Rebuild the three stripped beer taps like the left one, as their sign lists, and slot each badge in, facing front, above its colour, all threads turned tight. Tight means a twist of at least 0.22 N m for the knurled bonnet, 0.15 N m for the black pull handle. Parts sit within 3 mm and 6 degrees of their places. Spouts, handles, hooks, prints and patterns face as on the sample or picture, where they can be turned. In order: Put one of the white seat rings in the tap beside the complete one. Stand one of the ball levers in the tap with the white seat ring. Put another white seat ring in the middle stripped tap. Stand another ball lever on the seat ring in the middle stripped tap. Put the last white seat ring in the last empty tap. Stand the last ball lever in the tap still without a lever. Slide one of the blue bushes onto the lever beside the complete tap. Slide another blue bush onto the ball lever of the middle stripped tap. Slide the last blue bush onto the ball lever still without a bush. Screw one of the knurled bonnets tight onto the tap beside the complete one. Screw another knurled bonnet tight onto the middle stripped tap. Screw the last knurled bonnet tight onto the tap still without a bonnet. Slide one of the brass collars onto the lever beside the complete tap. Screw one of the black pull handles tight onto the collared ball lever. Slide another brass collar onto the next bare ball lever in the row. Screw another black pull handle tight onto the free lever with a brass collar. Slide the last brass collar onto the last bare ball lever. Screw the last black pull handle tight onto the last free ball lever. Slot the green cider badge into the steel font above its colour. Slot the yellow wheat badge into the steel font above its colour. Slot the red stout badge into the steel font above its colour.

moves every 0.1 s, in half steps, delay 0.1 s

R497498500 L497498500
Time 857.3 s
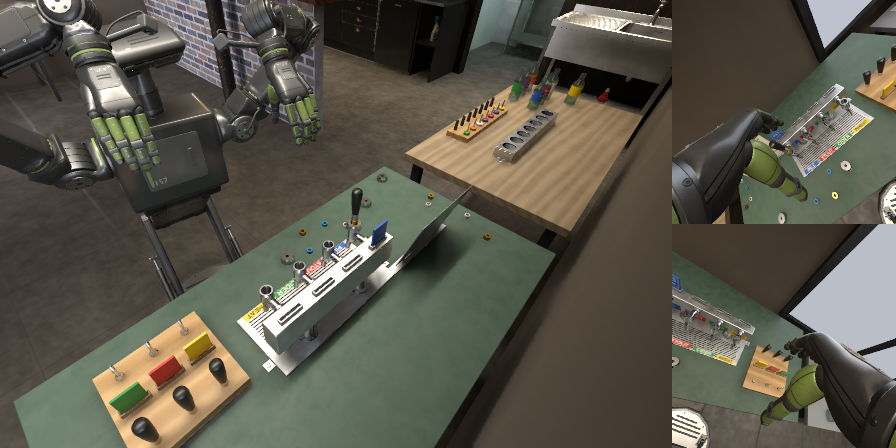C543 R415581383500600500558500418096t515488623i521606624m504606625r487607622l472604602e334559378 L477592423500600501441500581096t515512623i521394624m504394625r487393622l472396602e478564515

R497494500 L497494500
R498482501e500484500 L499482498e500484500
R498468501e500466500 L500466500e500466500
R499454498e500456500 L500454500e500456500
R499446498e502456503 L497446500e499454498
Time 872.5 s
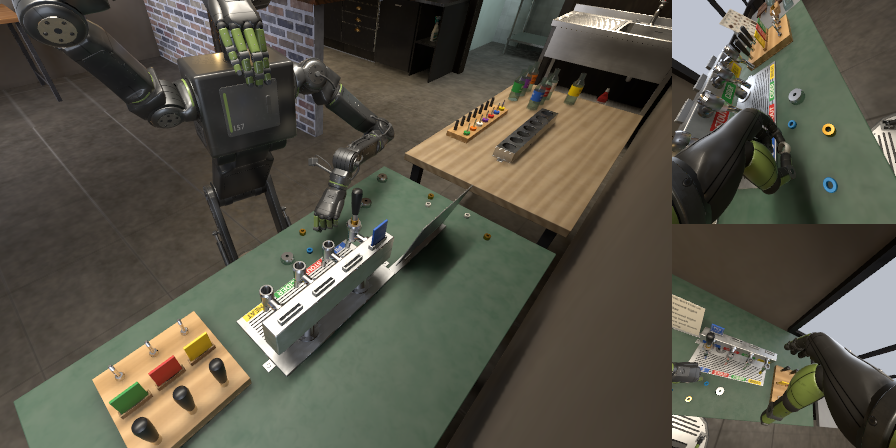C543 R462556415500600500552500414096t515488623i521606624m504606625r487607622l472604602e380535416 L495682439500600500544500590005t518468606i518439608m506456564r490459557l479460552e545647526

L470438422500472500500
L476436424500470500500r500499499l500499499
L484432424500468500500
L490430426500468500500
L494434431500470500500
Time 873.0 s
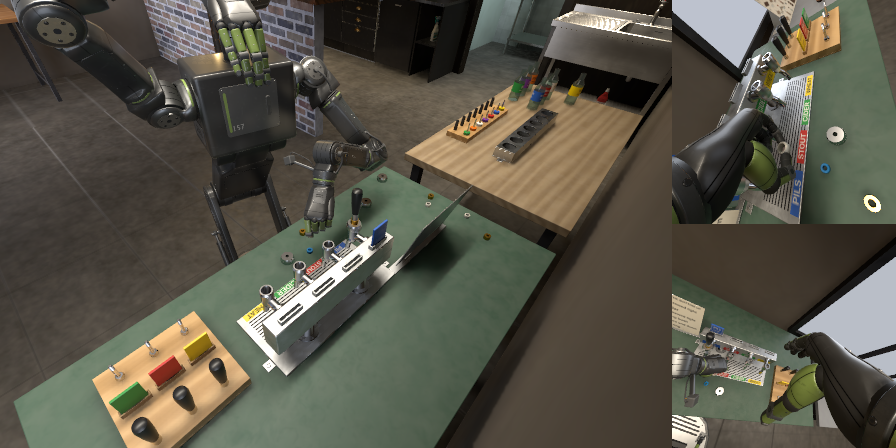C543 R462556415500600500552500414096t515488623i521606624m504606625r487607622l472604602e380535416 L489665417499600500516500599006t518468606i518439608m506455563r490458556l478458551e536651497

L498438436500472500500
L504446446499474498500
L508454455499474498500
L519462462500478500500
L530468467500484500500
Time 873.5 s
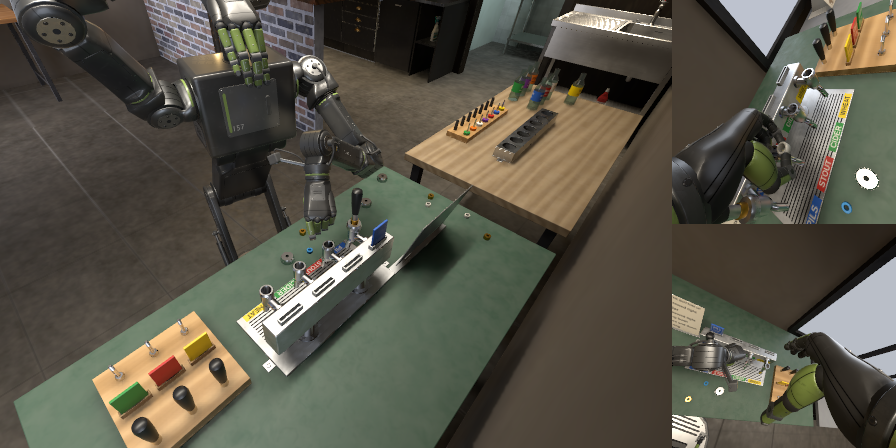C543 R461556415500600500552500414096t515488623i521606624m504606625r487607622l472604602e380535416 L490651401500600500490500600006t518468606i518439608m506455563r490458556l478458551e529644476

L538484480500486500500
L542500495499484498500
L534514501499484498500
L521522501500488500500
L510520503500492500500
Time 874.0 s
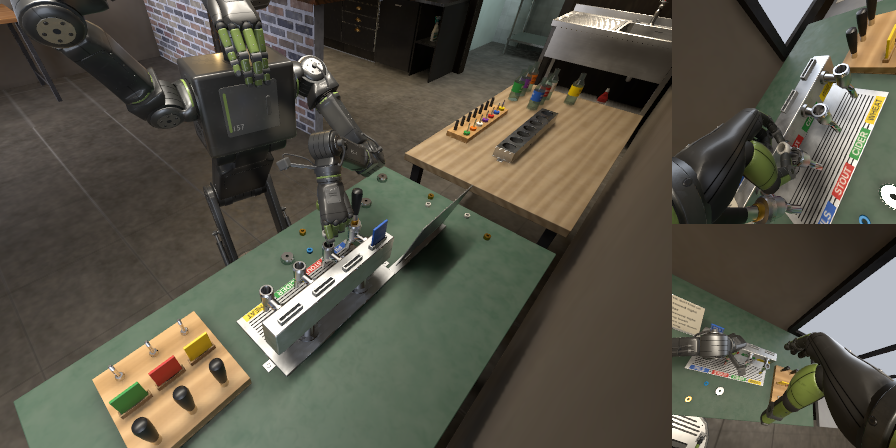C543 R462556415500600500552500414096t515488623i521606624m504606625r487607622l472604602e380535416 L500650397500600500476500597006t518468606i518439608m506455563r490458556l478458551e530641475

L502514503
L500506503499498498500
Li501508496r500499500
hold
hold
hold
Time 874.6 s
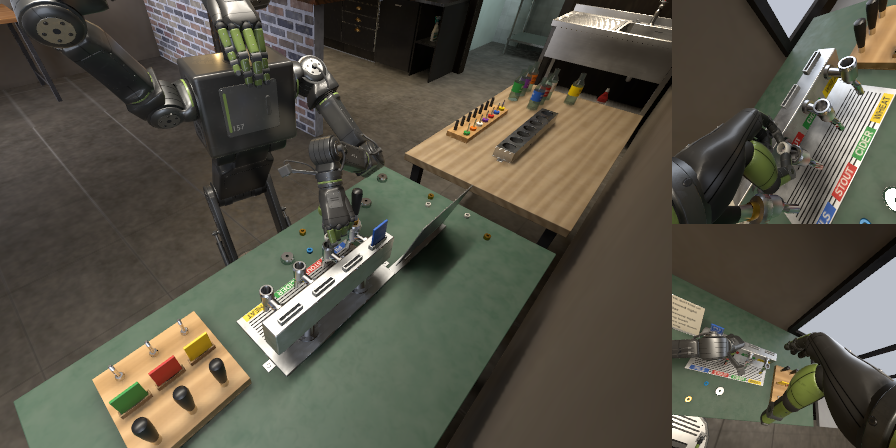C543 R462556415500600500552500414096t515488623i521606624m504606625r487607622l472604602e380535416 L501653397501600500473500596006t518468606i518439608m506455563r490457556l478458551e530643476

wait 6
L501506504494500499500
L502516506490500497500
L501518507492500499500
L499514506494500499500
L500514503
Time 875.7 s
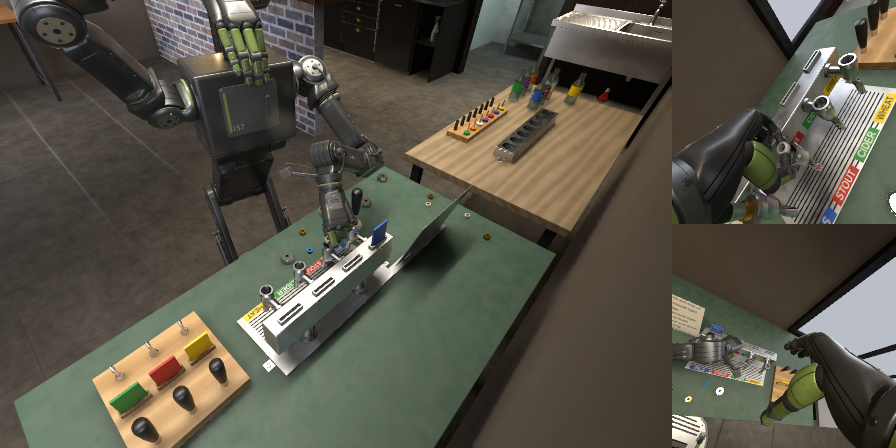C543 R462556415500600500552500414096t515488623i521606624m504606625r487607622l472604602e380535416 L501656397501600495473506596006t518468606i518439608m506455563r490457556l478458551e531645480

L501512502
L500508503
hold
L498498501
hold
Lt499497499
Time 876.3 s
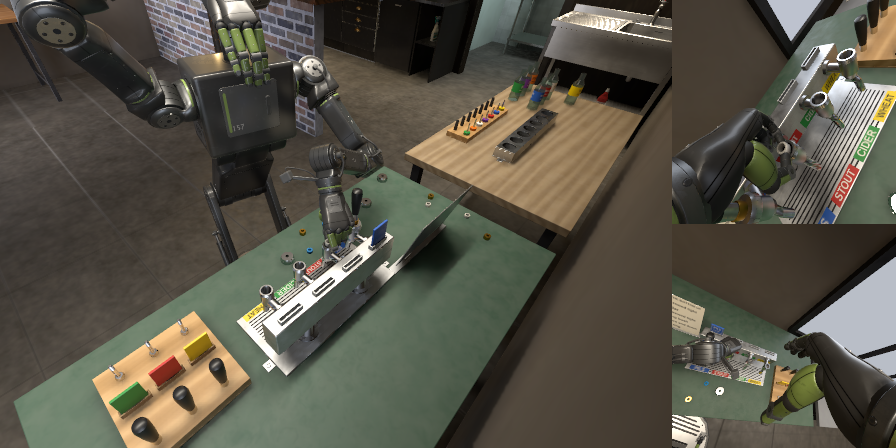C543 R462556415500600500552500414096t515488623i521606624m504606625r487607622l472604602e380535416 L501658398501600494473506596006t518468606i518439608m506455563r490457556l478458551e530647481

Ri499500500m500493500r500499500
Ri497500500m500467494r500480501l501492504 L500498503
Ri495500500m501445473r501448487l503463506
Rm502450457r502438457l507439486
Ri497500500m502474462r502460448l506448460
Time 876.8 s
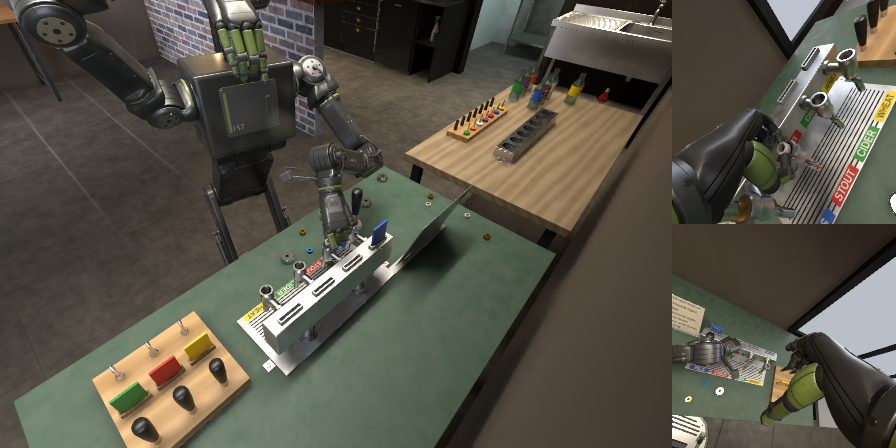C543 R462556415500600500552500414079t515488623i517605624m505559608r488566616l474578609e380535416 L501658398501600494473506596006t517468607i518439608m506455563r490457556l478458551e530647481

Rr502488462l504475456
Rm500498493r501499488l500497472
Rm500499494r500500498l500500492
R498502501t500505501i500491501r500500497l500501496 Li501506497
R491516492t500512501i500484501 Lt500499500i501502499
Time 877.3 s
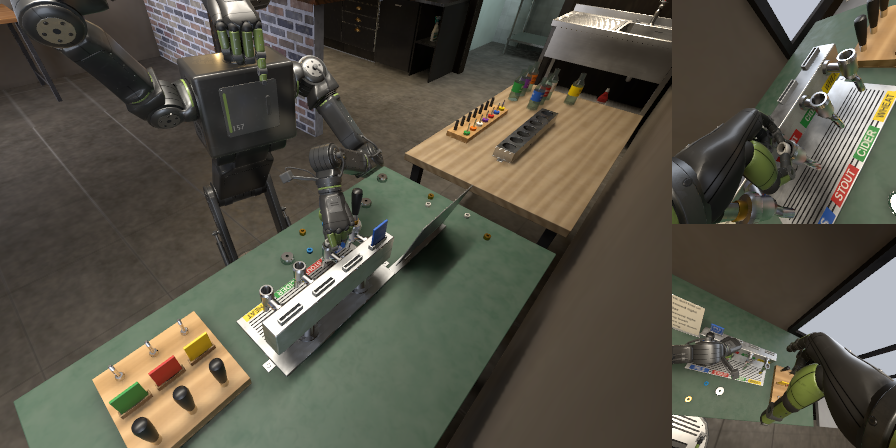C543 R462556415500600500552500414071t515488623i515605624m506543576r490540569l479538562e380535416 L501658398501600494473506596006t517468607i518439608m506455563r490457556l478458551e530647481

R482534481500502500500t500515501i500485501 Lt500501500i500499500
R474554467500506500500t500513500i500487500 Lt500504501i500497500
R467570457500506500500t500512500i500487500 L498494501t500506501i499495499
R461580454500506500500t500513500i500488500e453544469 L497480502500498500500t500507500i499493499m500501505r500502503l500502504
R460582452500506500500t500512500i500488500e451546473 L492464506500494500500t500506499m500502507r500503504l500501503
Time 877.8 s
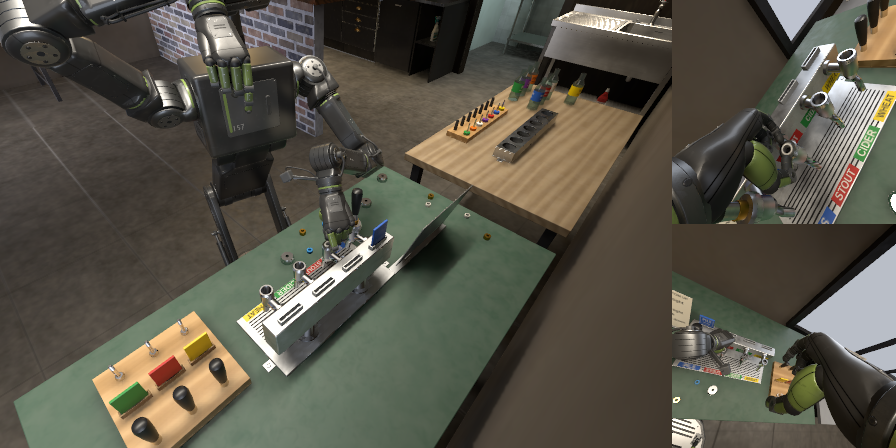C543 R455570407500600500549500413038t515508624i515580625m506543574r490540566l478539560e373541410 L501658398501600494473506596013t517473607i518435608m506455563r490457556l478458551e531647481

R461580454500506500500t500511500i500488500e453548476 L480462520500490500500t500502499m500501507r500502506l501502506
R464580454500506500500t500509500i500489500 L467470536500484500500m500500506r500500504l501500503
R464582454499506498500t500509500i500495500 L454480549500476500500m500499504r500500502l500500503e484500482
R464580454499506498500 L446488555501470502500r500500502l500500502e489490476
R466570460500506500500t500507499i501490498m500501499r500500499l501500499 L446492558501470502500m500500501r500500502e511462471
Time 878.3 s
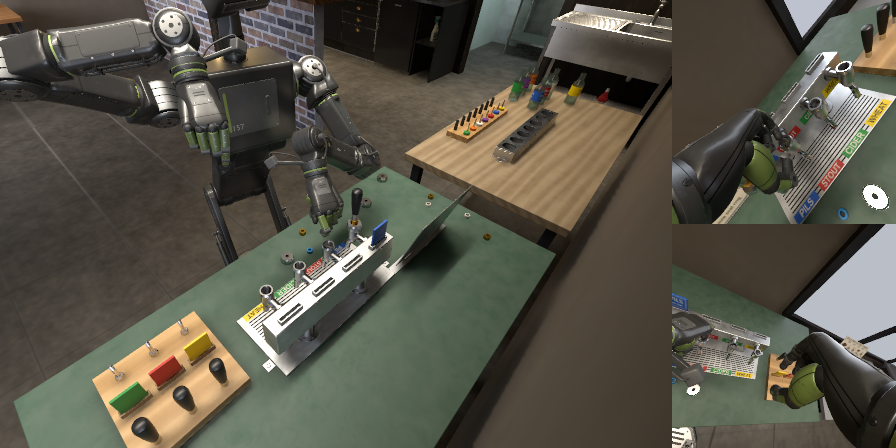C543 R445594393500600500544500410015t515524625i515566625m506543574r490540566l478539560e360555403 L493650406502600494458506591018t517476606i517430607m506457573r490459563l478460557e528645477

R472562464t500503500i500498500m500501500r499500500l501500500 L448494556500474500500m500500501r500500502e546404461
R474560464498504501500t500508498i501492498r500500499l500500499 L460500562500476500500r500500502l501500501e559360459
R471570459498506501500t500499501i499504501r500501500l500499500 L487510574501472502500e552360472
R465578456500506500500t499500501r500500501 L512516580502466503500e536382487
R464582454500506500500t500498501r500500501l500500501 L530518571502464503500e528408501
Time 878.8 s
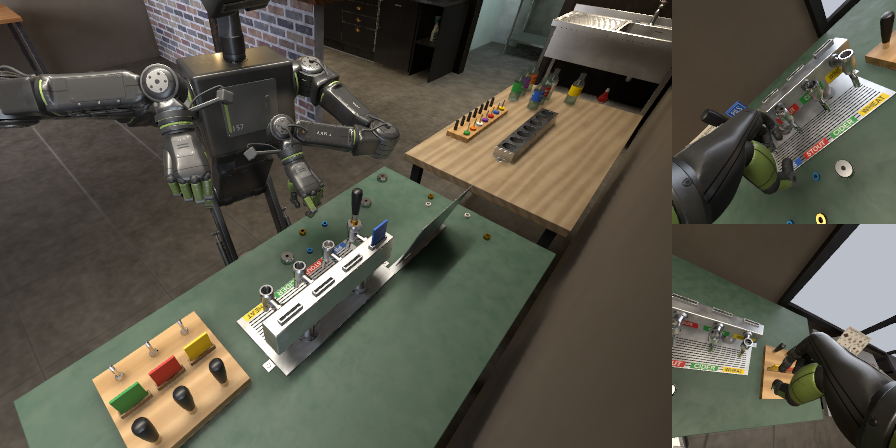C543 R436614381500600501539501408007t515530624i516561625m506544574r490540566l479539559e351568401 L484652423502600494436506577018t517476606i517430607m506456574r490460566l479460559e537620468

R463580453499508498500 L544516557503464500500e527434512
R465580452499508498500 L559520553503464500500e534448527
R466580453498506501500 L569522553501464502500e538450539
R466580453498506501500 L581522551501466502500e544442552
R464580454499506498500 L588524551501466502500e543448561
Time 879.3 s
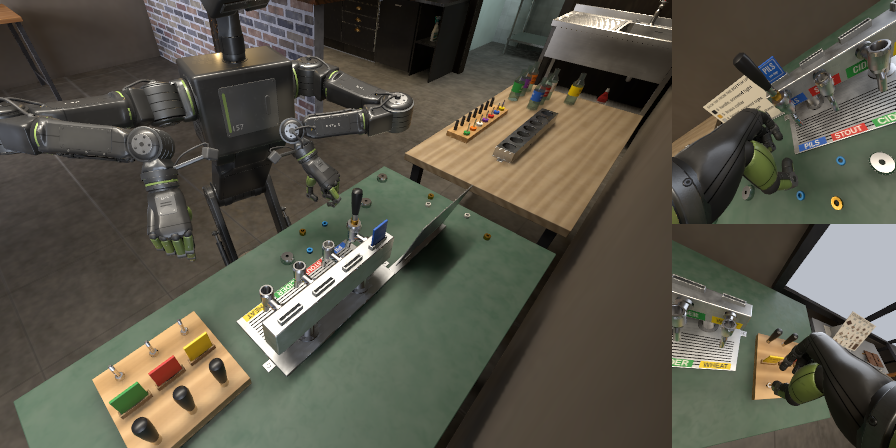C543 R426637368499600501533501406009t515530625i515564626m506544574r490540566l478539560e342582402 L499658439503600496414504551018t517476606i517430607m506456574r490460566l479460559e546602473

R465574456499506498500 L589524549501468502500e546476575
R469568461500506500500 L591524548501468502500e545502587
R474560467 L594526548501468502500e539510592
R479548473497504500500e497510500 L594524548503468500500e533508594
R483536478497504500500e503508498 L594522548502470499500e526506591
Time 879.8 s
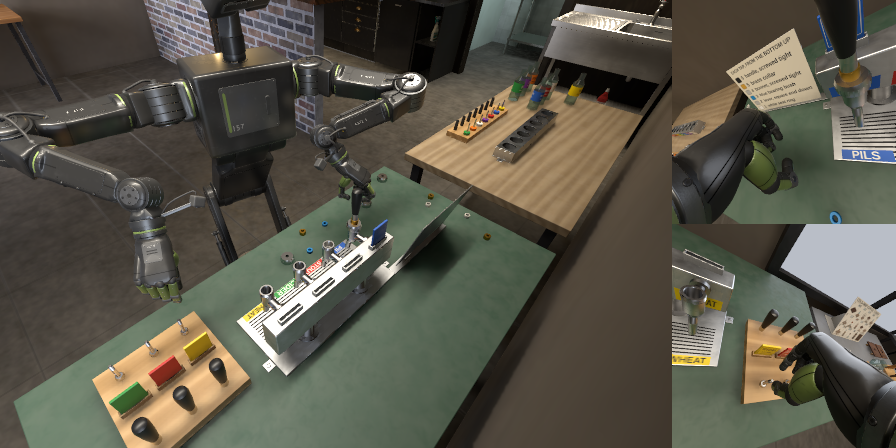C543 R417656357500600501529501404009t515530625i515564626m506544574r490540566l478539560e339590404 L524665452501600498402502522018t517476606i517430607m506456574r490460566l479460559e558596495

R486530483e505510496 L592526550500470500500e518506590
R491520489500502500500e499512498 L591524548500468500500e514506586
R495508494 L593522547500468500500e506506582
R496504498 L591524548500468500500e501504573
L592524550500468500500e498500565
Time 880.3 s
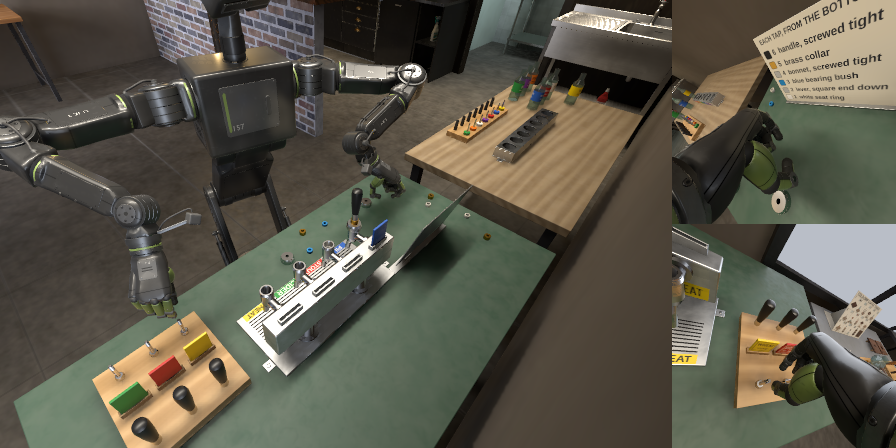C543 R414663353500600500527501404009t515530625i515564626m506544574r490540566l478539560e339592403 L549672464501600499400501492018t517476606i517430607m506456574r490460566l479460559e563598520

L594524548500470500500
L591524548501470502500
L589524549501468502500
L587522546500470500500
L578520541500472500500
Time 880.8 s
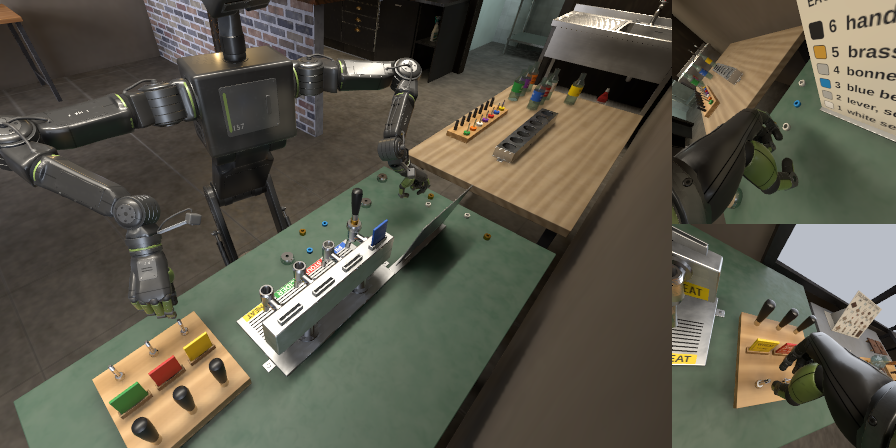C543 R414663353500600500527500404009t515530625i515564626m506544574r490540566l478539560e339592403 L574680477500600500407500463018t517476606i517430607m506456574r490460566l479460559e561599535

L566516535500476500500
L555514531500480500500
L543510522500486500500
L528506516500490500500e502494496
L516502510500494497500e502492493
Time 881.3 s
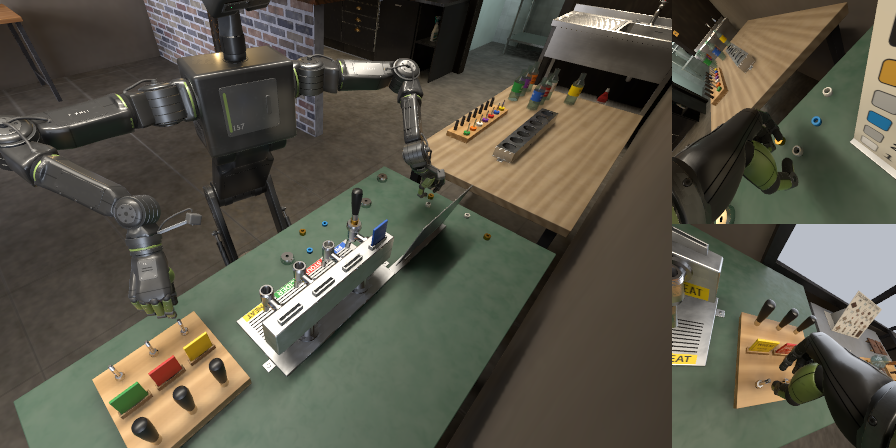C543 R414663353500600500527500404009t515530625i515564626m506544574r490540566l478539560e339592403 L590684485499600500416499446018t517476606i517430607m506456574r490460566l479460559e561600539

Le500500497
hold
L498498501500500500500
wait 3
L497498500
hold
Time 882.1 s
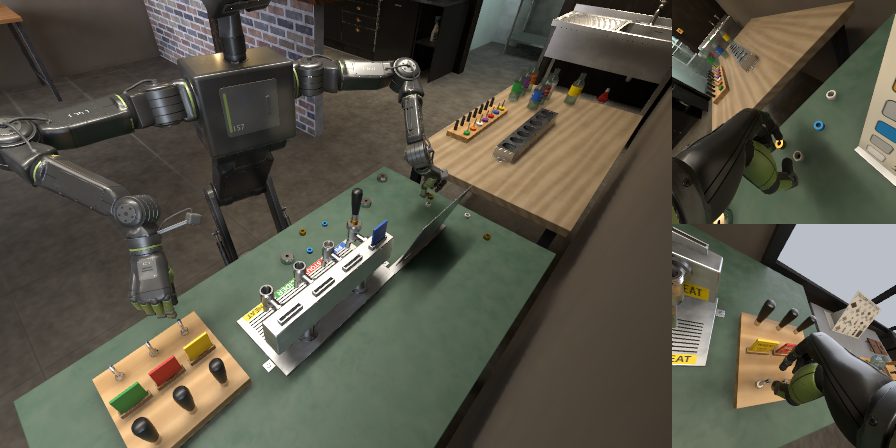C543 R414663353500600500527500404009t515530625i515564626m506544574r490540566l478539560e339592404 L592684486500600500417500445018t517476606i517430607m506456574r490460566l479460559e561600538

hold
hold
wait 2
R496520501
R493542501
R493550501
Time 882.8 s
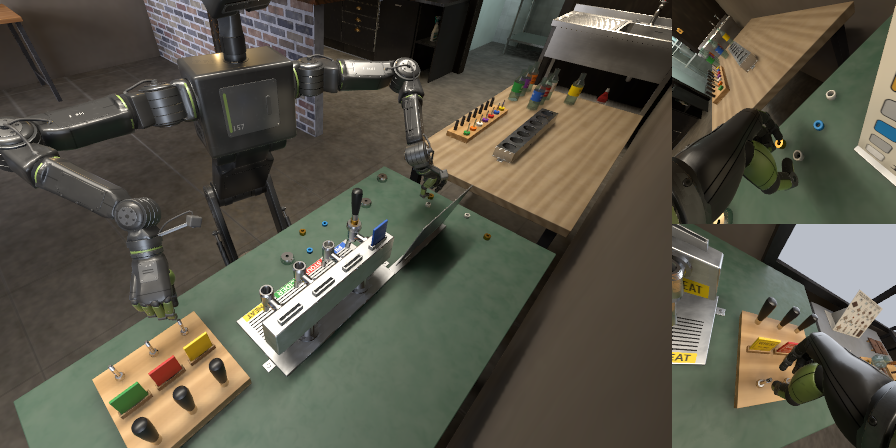C543 R413666353499600500527500404009t515530625i515564626m506544574r490540566l478539560e339592403 L591684486500600500417500445018t517476606i517430607m506456574r490460566l479460559e561600538

R496544501t500506500i501494500
R498534501
R498524501t500506500i501494500
R498512504t500505500i501494500
Rt499505500i500494500
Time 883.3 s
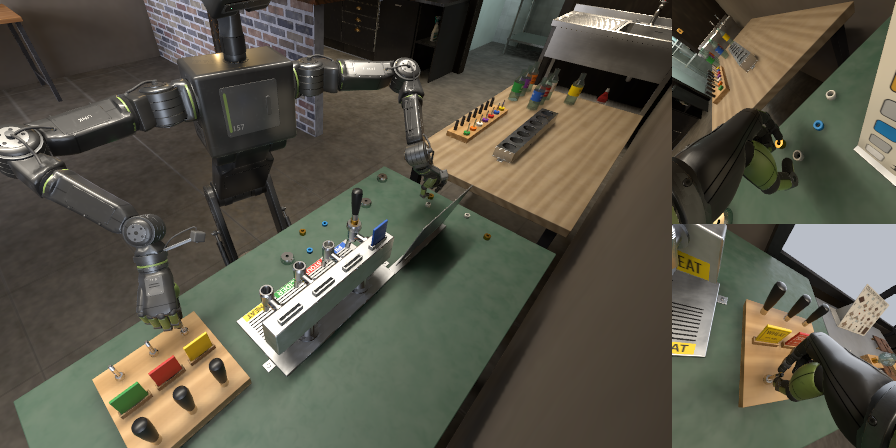C543 R413676352499600500527500404000t515536625i516558626m506544574r490540566l478539560e341595401 L591684486500600500417500445018t517476606i517430607m506456574r490460566l479460559e561600538

R498498501t500501499i500498499
Rt501505498i501494497m500499499r500500498l501500499
Rt501506497i501494497m500500497r500500497l501500497
Rt501507498i501494498m500500497r500500497
Rm500500497r500500497l500500497
